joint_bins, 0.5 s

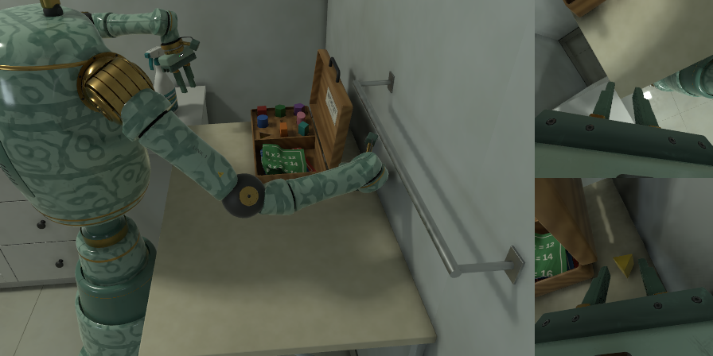R joints 27 41 3 61 108 -81 -49, 553 -450 77, 60 53 -60, 67 -74 1, 46. L joints 72 47 -73 115 106 -101 16, 438 160 174, 12 -20 -97, -98 -18 -8, 30. Torso joints 400. Base. Camera -271 -1016 805, 53 60 -60, 73 -68 -4

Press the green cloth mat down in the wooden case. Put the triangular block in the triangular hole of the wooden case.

135 119 123 118 119 136 122 107 128 128 128 128 128 128 128 69 128 128 128 128
